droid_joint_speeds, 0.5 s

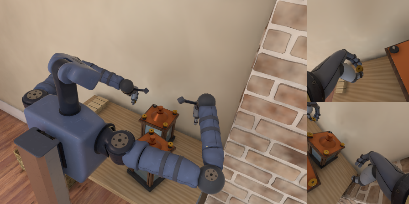R joints 106 86 -86 116 92 -68 11, 477 -366 1203, 5 2 -100, 94 34 6, 37, tips 15 21 125, 23 72 125, 6 73 125, -10 40 66, -21 39 59. L joints 94 21 -100 102 50 -91 105, 573 53 1066, 9 4 -99, -93 -35 -10, 18, tips 15 -28 124, 24 -62 126, 7 -62 125, -10 -43 56, -21 -39 53. Torso joints 783. Base. Camera -450 -606 1994, 71 36 -61, 51 -86 7

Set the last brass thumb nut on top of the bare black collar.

[0.00, 0.00, 0.00, 0.00, 0.00, 0.00, 0.00, 0.62, 0.000, 0.000, 0.000, 0.000, 0.000, 0.000, 0.000, 0.000, 0.000, 0.000, 0.000, 0.000, 0.000, 0.000, 0.000, 0.06, -0.63, 0.12, -0.76, 0.14, -0.04, -0.17, 0.96, 0.000, 0.000, 0.000, 0.000, 0.000, 0.000, 0.000, 0.000, 0.000, 0.000, 0.000, 0.000, 0.000, 0.000, 0.000, -0.001, 0.000, 0.000, 0.000]
